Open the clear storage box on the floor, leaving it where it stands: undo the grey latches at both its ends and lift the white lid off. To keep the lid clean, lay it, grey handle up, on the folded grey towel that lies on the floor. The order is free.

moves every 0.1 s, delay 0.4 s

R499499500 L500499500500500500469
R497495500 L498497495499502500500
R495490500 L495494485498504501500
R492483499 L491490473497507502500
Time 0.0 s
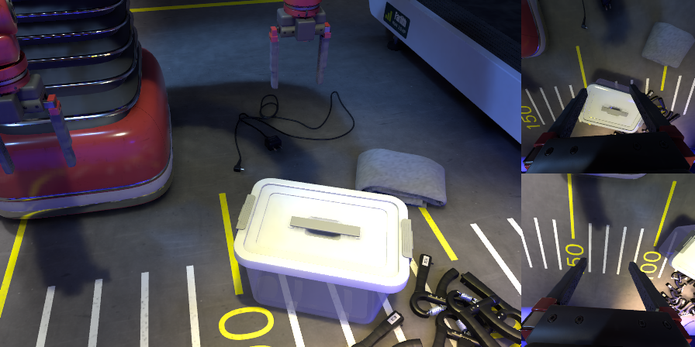C542 R412614383500600500598500518080e392539427 L516615447500600500598500518080e484542484

R490479499 L488487462496509502500
R490479499 L485484452495511503500
R491480499 L483482446494513504500
R493486499 L482481443494514504500e504491462
R496492500 L481481441493515504500e503489460
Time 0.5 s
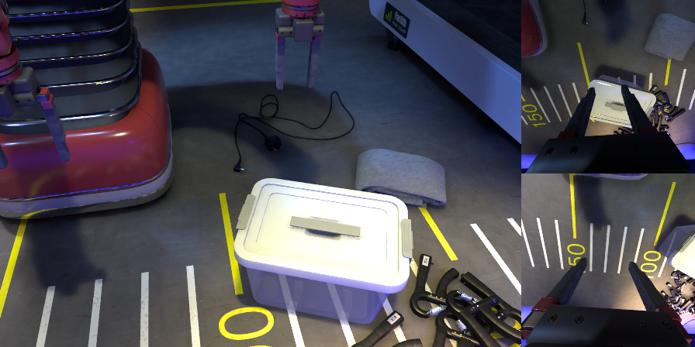C542 R410610382500600500598500518080e392538428 L514613441498600498599502512049e484542482

L482481444493514503500
L483483451494512503500
Re500500500 L487487462495509503500e499491470
L491489471496507502500
L494492482
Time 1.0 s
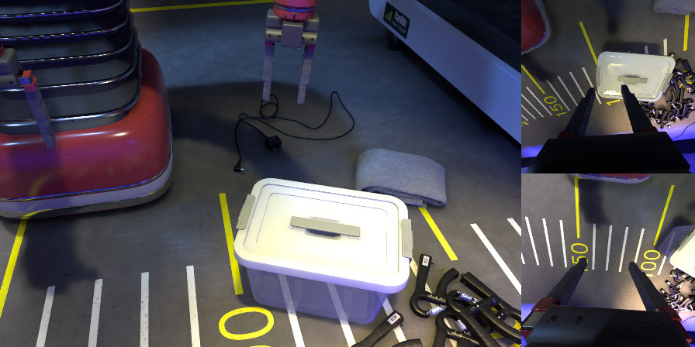C542 R407604382500600500598500518080e393535429 L507606416492599490599508491049e486539467

L496496492499502500500
hold
hold
hold
hold
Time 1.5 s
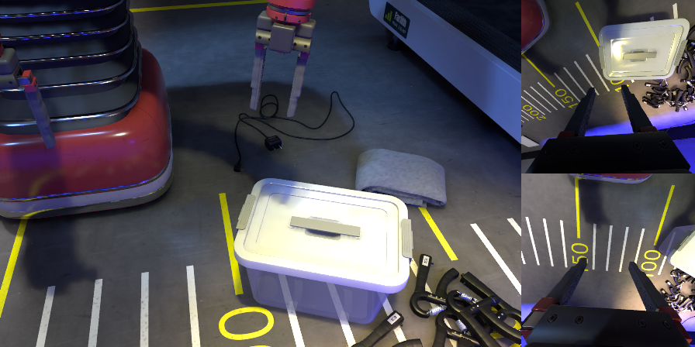C542 R407604382500600500598500518080e393535429 L502601402486598485597510479049e486535454

L500498501
R499498500 L500497501
hold
L499498501
R499498501
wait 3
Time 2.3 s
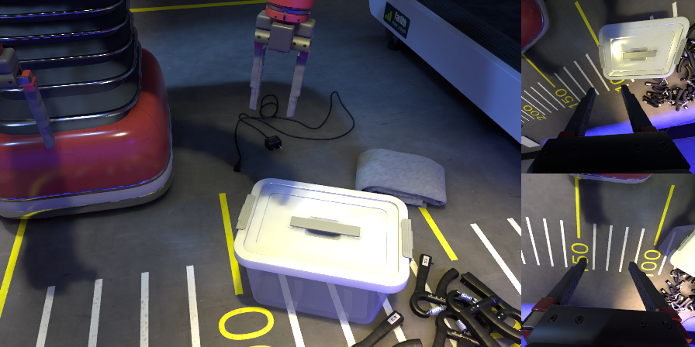C542 R407603382500600500598500518080e393535429 L502601402487598485597510479049e486535454

R499502500e500503499 L500501500e501503498
R499507500e500508499 L499506500e501507498
R500513500e500514499 L499513501e500514499
R500519500e500520499 L499519501e500520499
R499525500e499526499 L500524501e500526499
R500529501e499531499 L499529500e500532498
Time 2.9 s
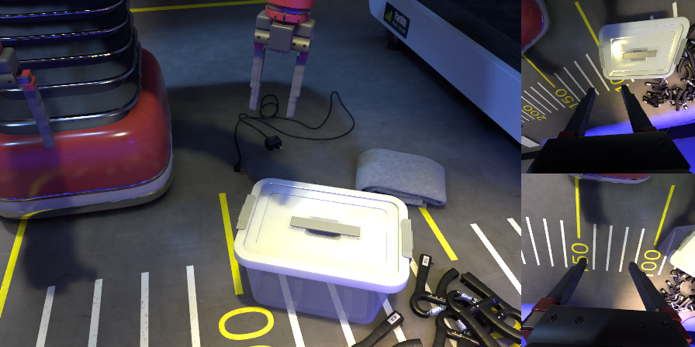C542 R407604382500600500598500518080e393535429 L502601402487598485597510479049e486535454

R499534501e498534499 L499533500e499534497
R500534501e498534499 L499534500e498534498
R500533500e498532499 L500532501e499531498
R499529500e499530499 L500528501e500529499
R499527501e499529500 L500526500e499528498
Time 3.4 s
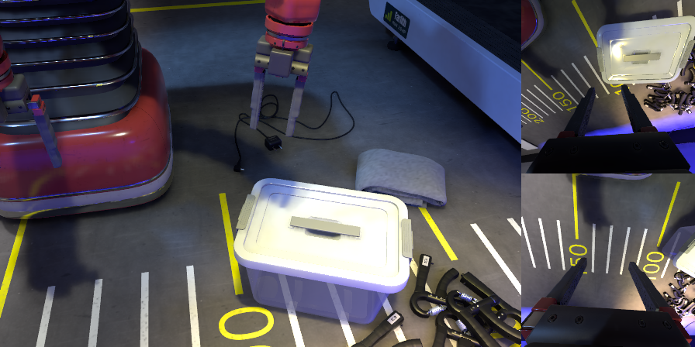C542 R407615382500600500598500518080e393544429 L502612402486598485597510479049e486545454

R499526501e500528500 L500525500e500528499
R500527501e500528500 L500527500e499528498
R500527500e499528499 L500526501e500529499
R500526500e500528499 L499525501e500528499
R499526500e500528499 L499525500e500529499
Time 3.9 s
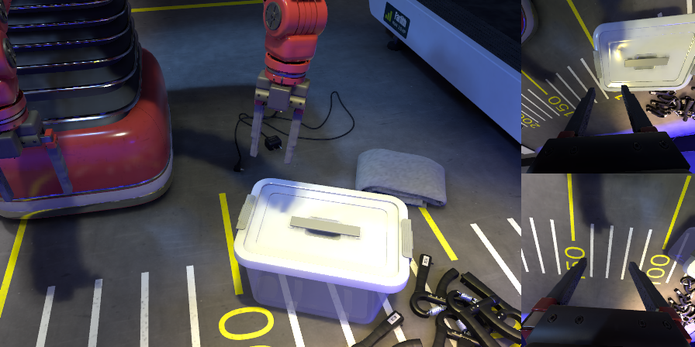C542 R407629382500600500598500518080e393558429 L502626402486598485597510479049e485558454

R499526501e500528500 L499526500e500529499
R500527500e499528500 L500527500e499529498
R500526500e500528500 L500526501e500528499
R500527500e499528499 L500526500e499528498
R500525501e500527500 L500525500e500528499
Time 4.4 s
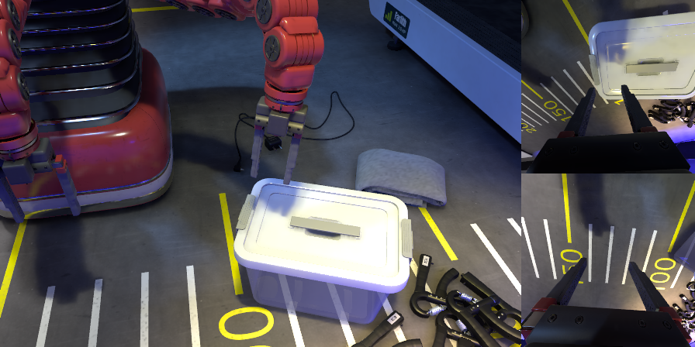C542 R407641382500600500598500518080e393571429 L502639402487598485597510479049e485571454

R500521500e501525500 L500521500e501526499
R499515500e501520500 L499515501
R499509500e500512500 L499508501e501512500
Re500504499 L500503500e500506499
Le500505498
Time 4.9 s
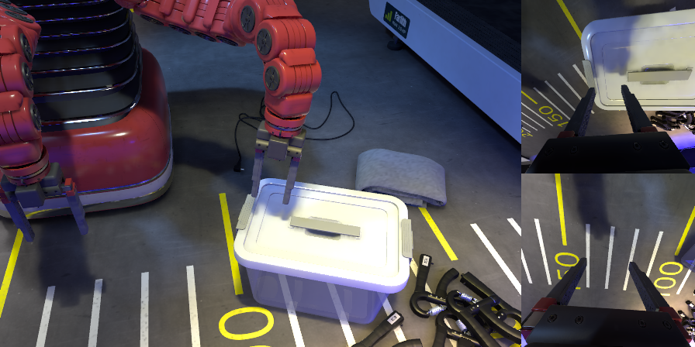C542 R407654382500600500598500518080e393583429 L502651402487598485597510479049e485583454

hold
hold
hold
L500508500
R500499500 L500516500
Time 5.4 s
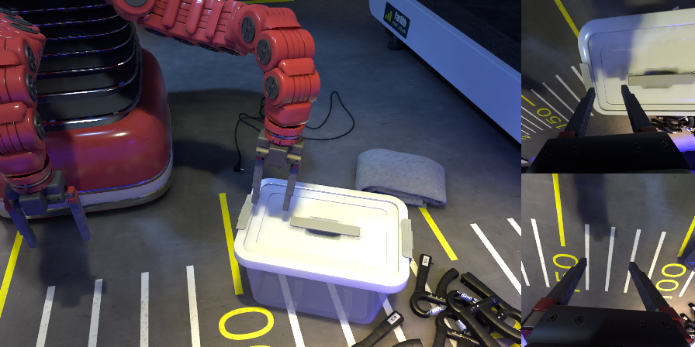C542 R407657382500600500598500518080e393588429 L502654402487598485597510479049e486588454

L500521500
L500519500500500500500
L500515500
L500510500
hold
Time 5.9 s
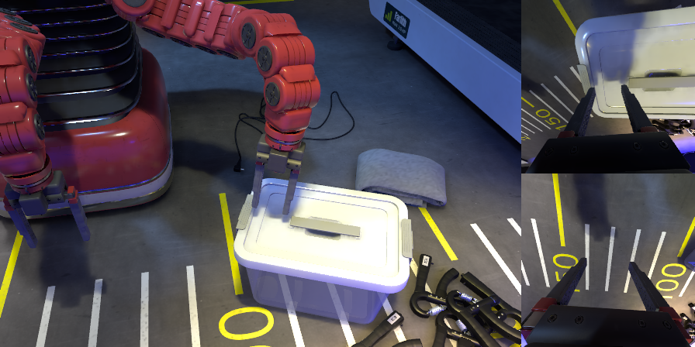C542 R407657382500600500598500518080e393588429 L502658402486598485597510479049e485590453

hold
hold
L499503500500500500505
L498503500500500500508
L497503501
L496505501500500500505
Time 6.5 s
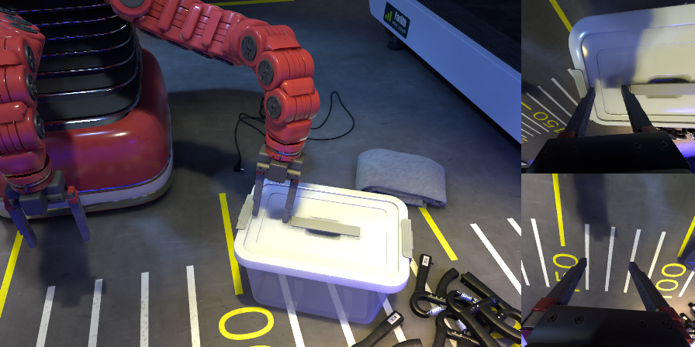C542 R407657382500600500598500518080e393588429 L502663402486598485597511479049e484593452

L495504501
L495504501500500501507
L495504501
L495504501500500502509
L495504501
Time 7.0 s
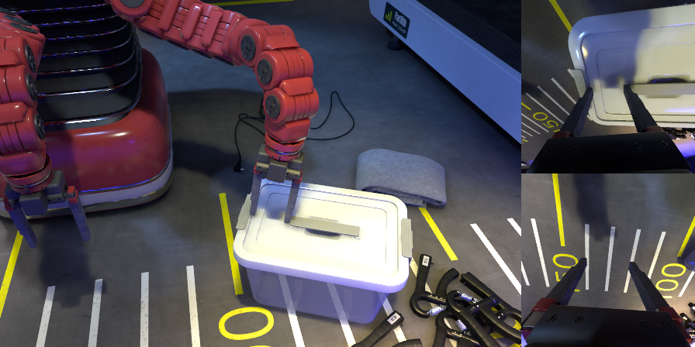C542 R407657382500600500598500518080e393588429 L502663402487598485597510479058e484593453

hold
hold
hold
hold
hold
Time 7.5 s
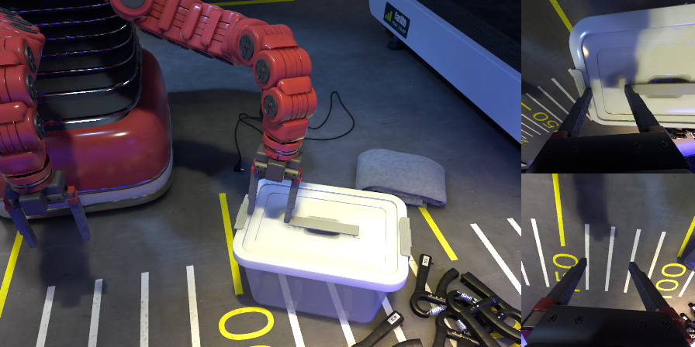C542 R407657382500600500598500518080e393588429 L501663402487598485597510479061e484593453

hold
L496506501501500503510
L495507501501500504500
L495508501501500505500
L494508501501500506500
L496509501501500506500
L496508501502500507500
L496508501502500507500
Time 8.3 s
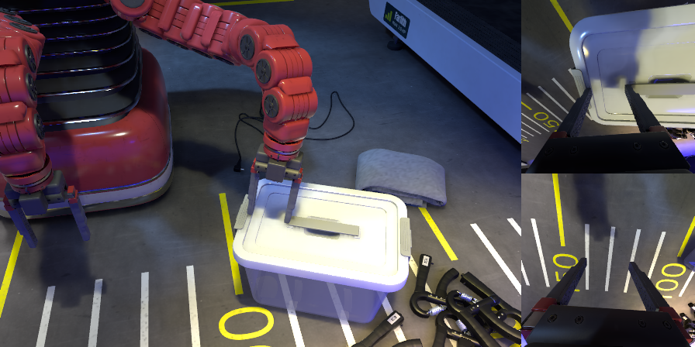C542 R407657382500600500598500518080e393588429 L501663402485598485597511478068e484593453

L496508501502500507500
hold
hold
hold
L493505502500500499500
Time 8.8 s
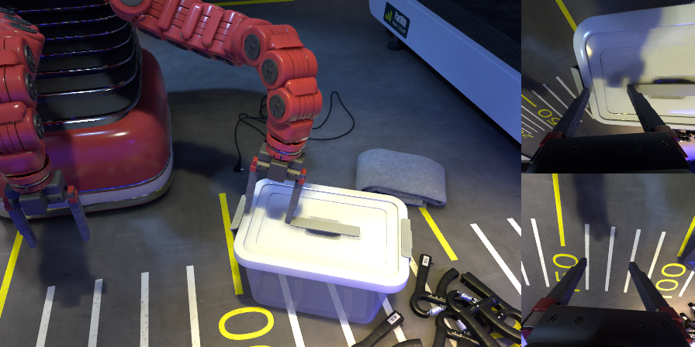C542 R407657382500600500598500518080e393588429 L501662402482597486596515479071e485593451

L488501503499500495460
L481495504499500496460
L478490505499500500460
L476489505
L476491506500500502460
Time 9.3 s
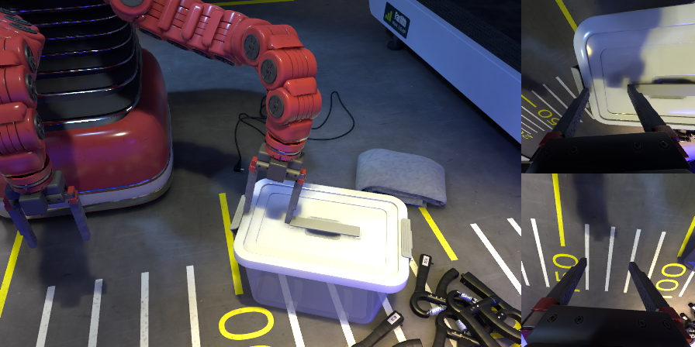C542 R407657382500600500598500518080e393588429 L500662402484598486597513478072e485593451

L477496505500500502460
L481498504500500502468
L486502503
L489506503
L490511502
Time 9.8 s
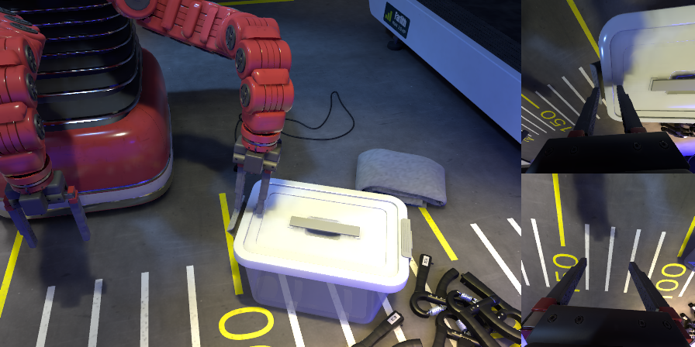C542 R407657382500600500598500518080e393588429 L490660404486598485597511479025e482594460

L490514502
L491517502
L494518502
L497503501
L501484500
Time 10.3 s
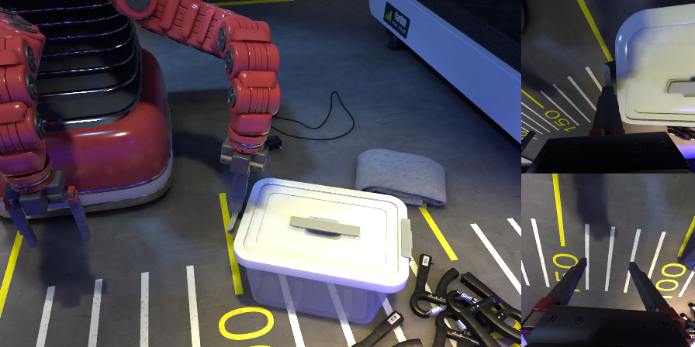C542 R407657382500600500598500518080e393588429 L484662406484598486597513479000e480595462

L508463498
L518450496500500499540
L533452492498500498540
L548462490496500497540
L557471487494500496538
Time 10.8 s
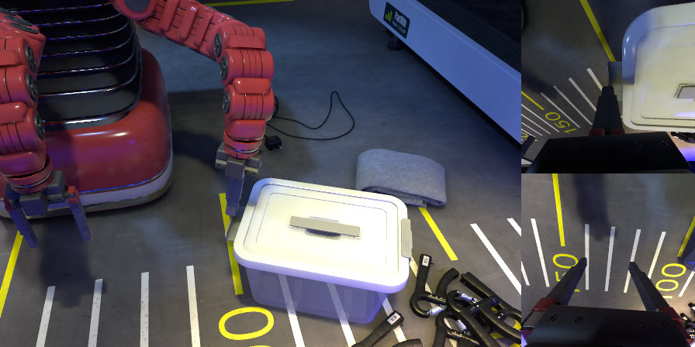C542 R407657382500600500598500518080e393588429 L483663406484598486597512479000e479598463

L561475486494500495500
L564477486494500494500
L564477486494500494500
L565478486494500494500
L565477485494499494500
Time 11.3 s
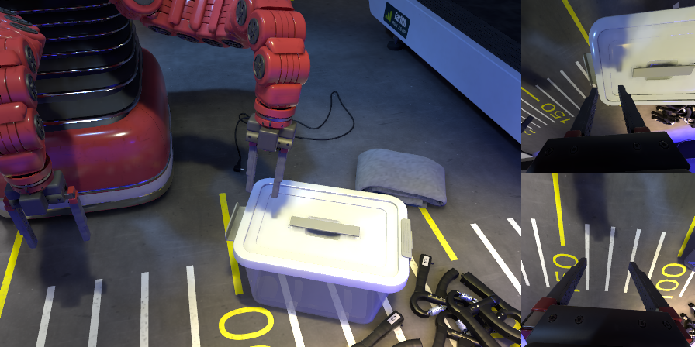C542 R407657382500600500598500518080e393588429 L501646402488597480597508478045e487587459

L564478485494499494500
L562479486495500494500
L556480488495500494500
L549482489496500494500
L537486493497500495500
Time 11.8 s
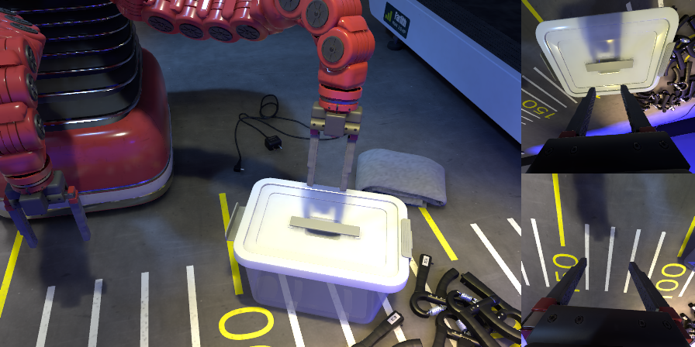C542 R407657382500600500598500518080e393588429 L530636395494596471598499478047e494577447

L527489495498500496500
L516493498
hold
hold
L500499500500500499500
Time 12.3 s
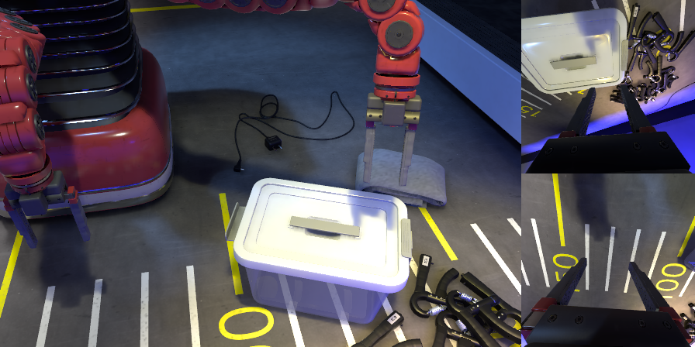C542 R407657382500600500598500518080e393588429 L551629390500594465597492478047e506560435

L499499500
hold
hold
hold
hold
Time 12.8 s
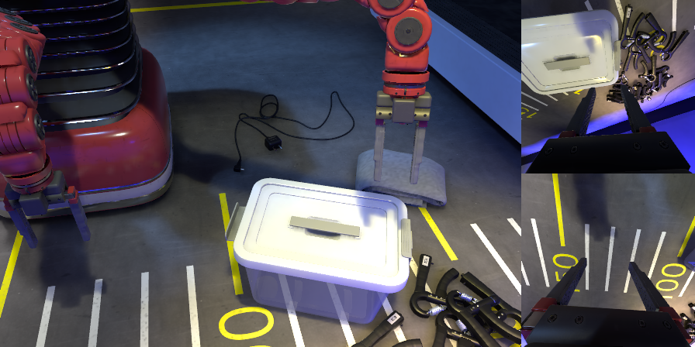C542 R407657382500600500598500518080e393588429 L554628390501593464597490478047e508557435

hold
L499497499
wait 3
R500500500 L500499501
R500504500 L500504501
R500512500e499514499 L500512501e500510499
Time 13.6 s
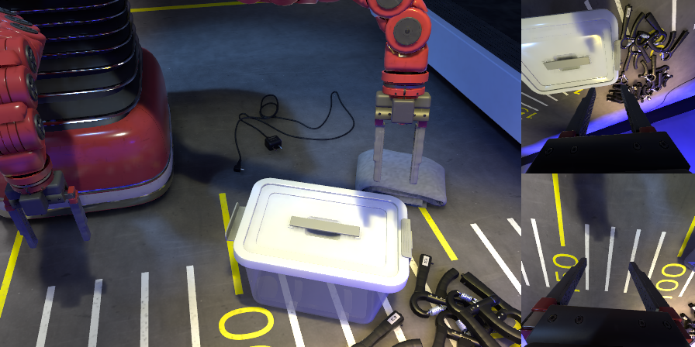C542 R407657382500600500598500518080e393588429 L554628390502593464597490478047e508557435

R499521501e499523500 L499521500e500520499
R499527501e499530500 L499527500e499527499
R499528500e499529500 L499527500e500528499
R500524500e500527499 L499523501e499527499
R500517500e500520500 L499516501e499520500
L500507500e501511500
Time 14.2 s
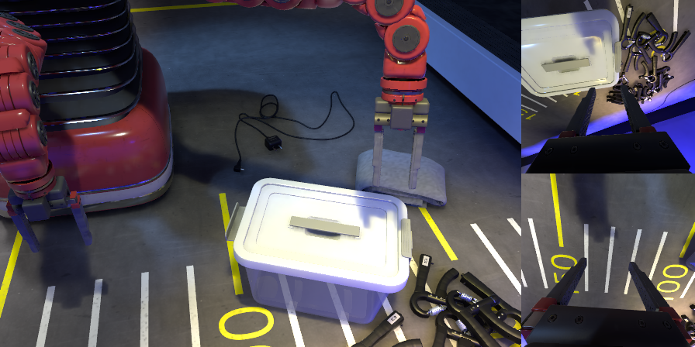C542 R407660382500600500598500518080e393592429 L554631390502593464597490478047e508560434

Le502503500
hold
hold
hold
hold
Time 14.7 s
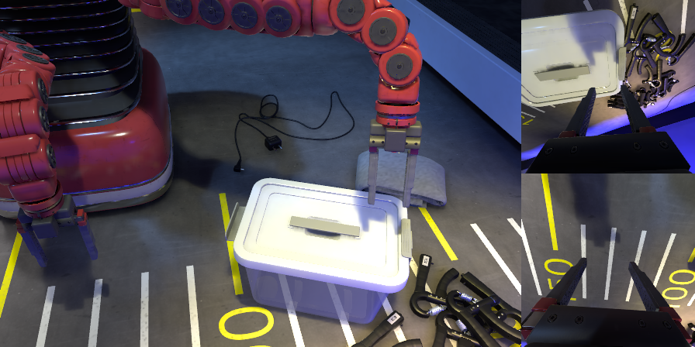C542 R407671382500600500598500518080e393602429 L554642390502593464597490478047e508570434

R499496492
R498492482
R498486468
R497481458
R497479451
R496477448
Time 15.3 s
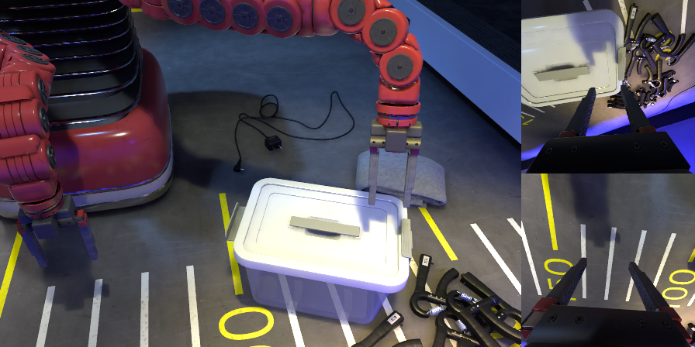C542 R407671382500600500598500518080e393602428 L554642390502593464597490478047e508570434

R495479452
R495482460e472470448
R497487472e478474463
R498492484e485481477
R500495493
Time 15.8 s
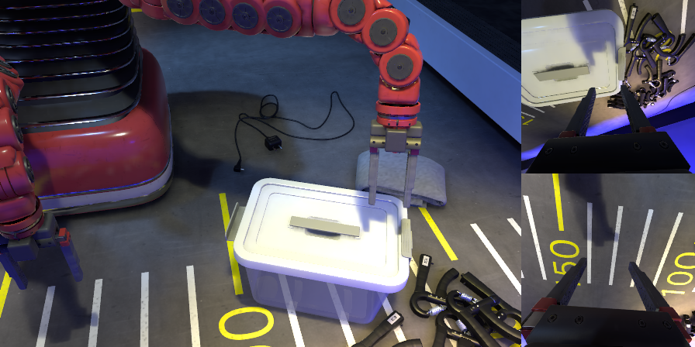C542 R406664363499600500598501518080e385595407 L554642390502593464597490478047e508570434

hold
hold
hold
R500500500 L499499501
R500504500e499505499 L499503501e499505499
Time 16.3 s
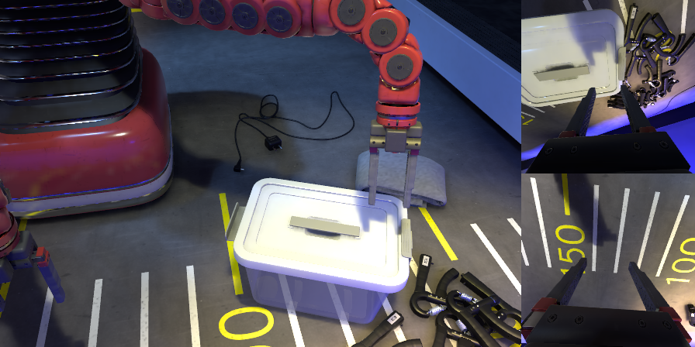C542 R405659351499600500598501518080e377585391 L554642389502593464597490478047e508570434

R500512501e500514500 L499512500e499513498
R499521501e500523500 L500521500e500522499
R500526500e500527500 L500526500e500527499
R500526500e500528499 L500526501e500528500
R500522500e500523500 L499521500e500523499
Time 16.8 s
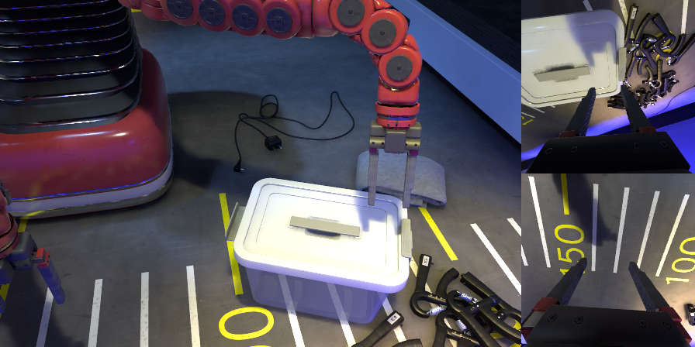C542 R405660351500600500598500518080e377585391 L554643390502593464597490478047e508571434

R500513500e500515500 L499512500e501515500
Le501506499
L500500501
R499499501
hold
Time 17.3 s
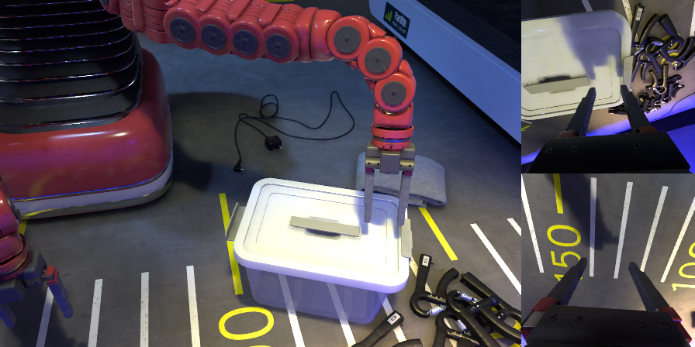C542 R405671351500600500598500518080e377596391 L554654390502593464597490478047e508582434

hold
L499506501
L499513501500500499500
L499517501
L499515501
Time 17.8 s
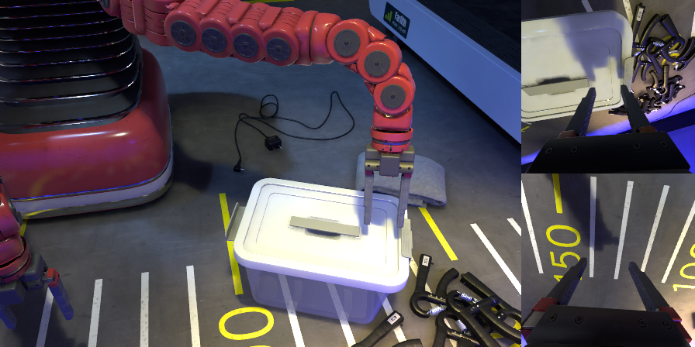C542 R405671351500600500598500518080e377598391 L554655390502593464597490478047e508583434

R500499500 L500511500
L500508500
hold
L500501500
hold
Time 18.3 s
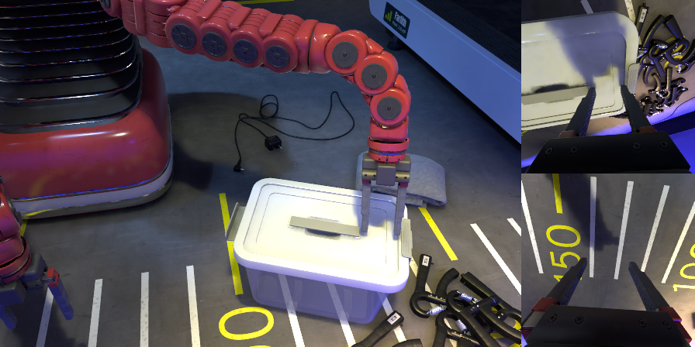C542 R405671351500600500598500518080e377598391 L554661390502593464597490478047e508587435

hold
L501501500500500499504
L502501500500500499507
L503502499
L504502499500500499509
L503503500
L503504500500500499507
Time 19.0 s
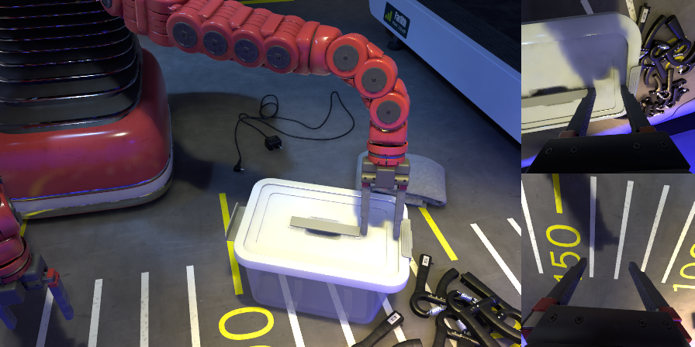C542 R405671351500600500598500518080e377598391 L554663390502593464597490478047e509587435

hold
L502504500500500499505
hold
hold
hold
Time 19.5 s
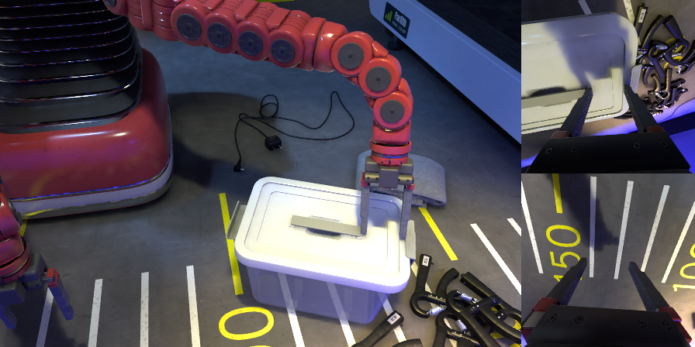C542 R405671351500600500598500518080e377598391 L555662390502593464597489478059e511585435

L501501500501500499504
L502498500501500499513
hold
L501498500500500499460
L503496499499500497460
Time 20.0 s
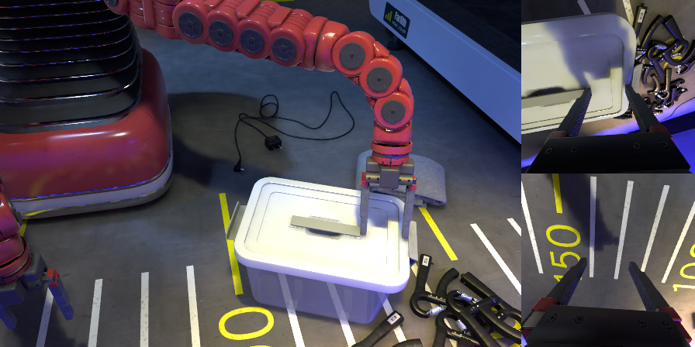C542 R405671351500600500598500518080e377598391 L556662390502593464597489478066e511584435

L507493498498500495460e493503498
L511491497498500492460
L515491497498500489460
L517493497498500487470
L519494496497500487500
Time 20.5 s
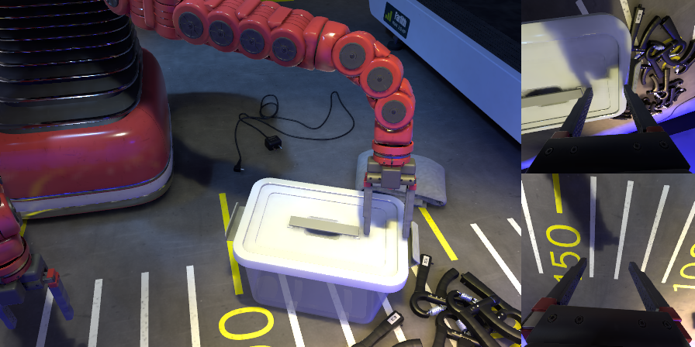C542 R405671351500600500598500518080e377598391 L556662389503593465597488478058e511584435

L518496496497499487500
L516499496497500488500
L514501496497500490500
L512504498498500492500
L511506498498500494500
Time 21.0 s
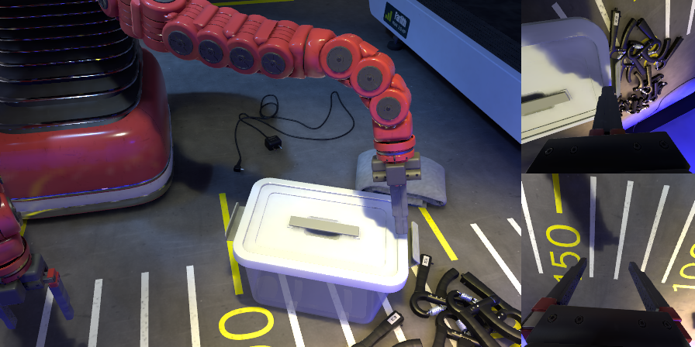C542 R405671351500600500598500518080e377598391 L564659388519590461593471479000e506589435

L510506498498500494500
L509507498498500494500
L507509498499500494500
L507510498499500495500
L505509499499500496500
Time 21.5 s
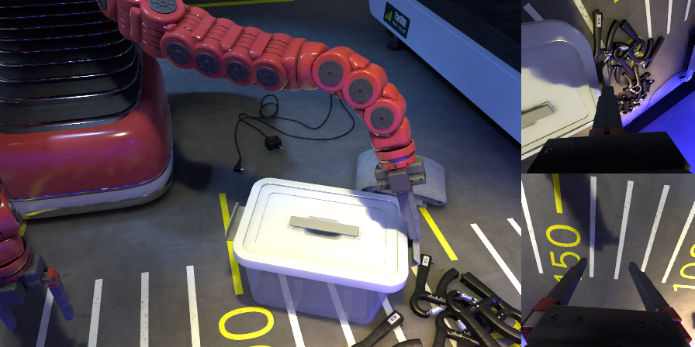C542 R405671351500600500598500518080e377598391 L570661386531586458589458480000e504596436

L503500500
L501489500500499499533
L497476500
L495467502500500500500e495491502
L492465503e494493506
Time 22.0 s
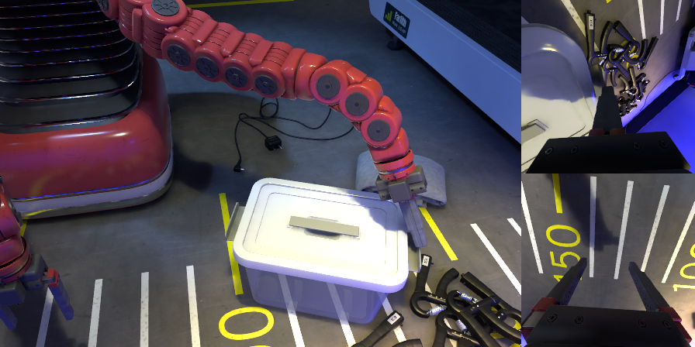C542 R405671351500600500598500518080e377598391 L573665386537582457585452481000e504600437

L491467503
L490475501
L492483500
L495491501
hold
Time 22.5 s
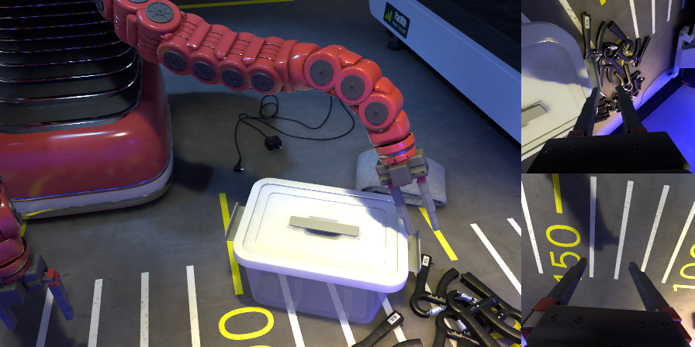C542 R405671351500600500598500518080e377598391 L571654386538582457585451481033e502599438

L499498501
hold
hold
hold
hold
hold
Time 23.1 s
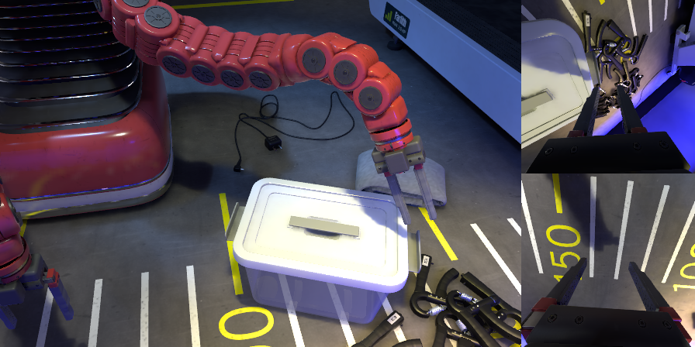C542 R405671351500600500598500518080e377598391 L569649387537582457585451481033e500598440

L501498501
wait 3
L495499502498495501500
L490499503497489503500
L483499504495482504500
L478497503493477505500
L473498505491473507500
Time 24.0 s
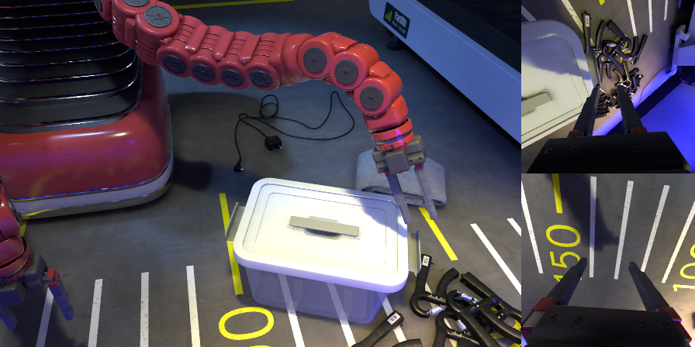C542 R405671351500600500598500518080e377598391 L569649387537582457585451481033e501598440

L471498506490470508500
L470499506490469508500
L470500506490468508500
L471500507490467509500
L471502507490467509500
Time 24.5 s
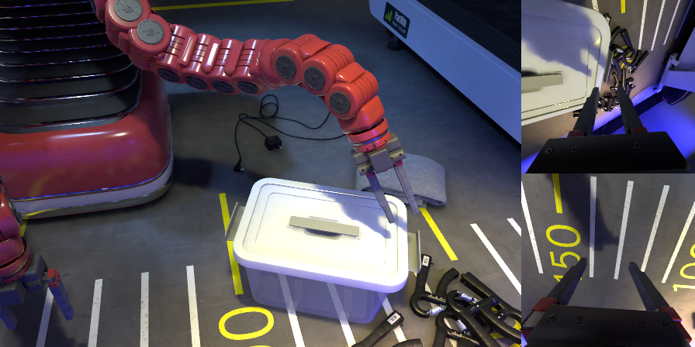C542 R405671351500600500598500518080e377598391 L561649389544581462590458514033e494604445

L470502508490467509500
L467504508490467509500
L467507509490467509500
L467508508490468509500
L471507507491470508500
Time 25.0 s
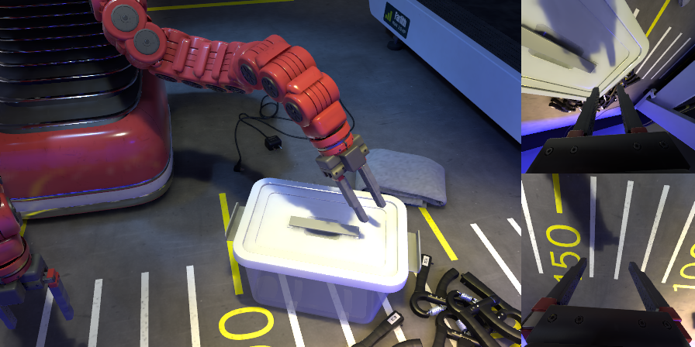C542 R405671351500600500598500518080e377598391 L548649392551582473575474561033e488607450

L474506506492474507500
L481505505494480505500e494501495
L486503503496485504500e496497497
L491502502497491503500
L494500501498495502500
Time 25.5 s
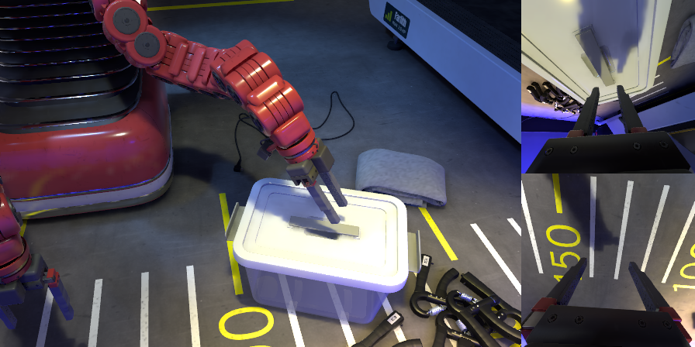C542 R405671351500600500598500518080e377598391 L533653395550585485540493592033e482610449

hold
L499499501500499500500
hold
hold
hold
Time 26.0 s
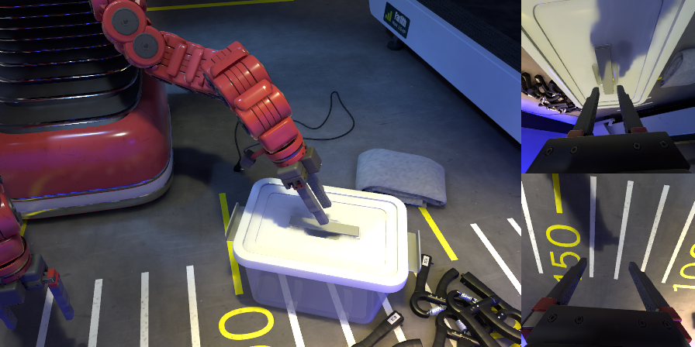C542 R405671351500600500598500518080e377598391 L528655396549587489523500597033e480610448

L499508500
L498517500500499500500
L498522501
L498520500
L499514500
L500509500
L500504500
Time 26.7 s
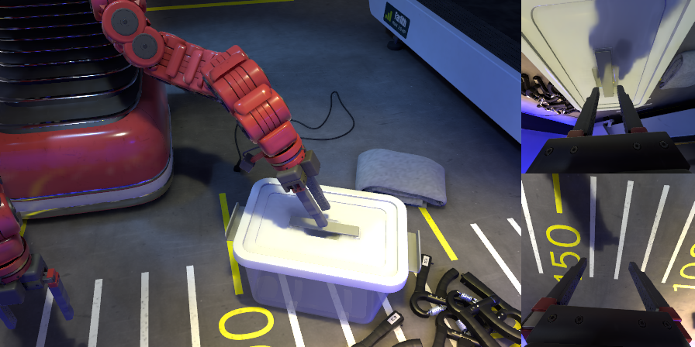C542 R405671351500600500598500518080e377598391 L528658396549587490522500598033e480612448

hold
hold
L500499500500500500467
hold
hold
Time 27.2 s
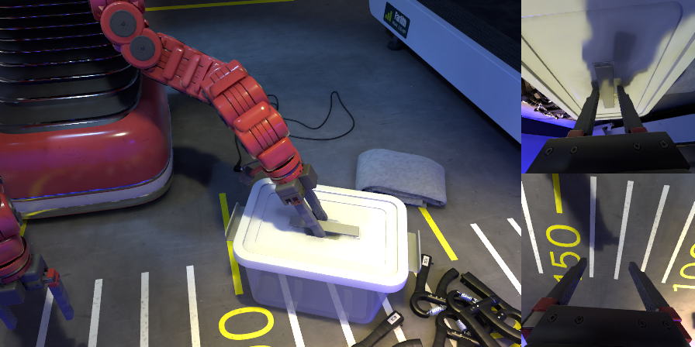C542 R405671351500600500598500518080e377598391 L528665396549587490521500598033e478616448

hold
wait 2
L500491501
L500484501
L500475501
L500470500
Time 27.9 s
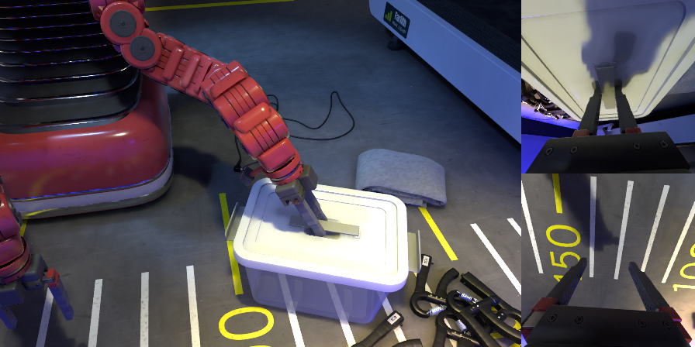C542 R405671351500600500598500518080e377598391 L528665396549587490521500598024e478616448

L500470500e507480498
L500475499e506480500
L499484501e503487502
Le501494501
hold
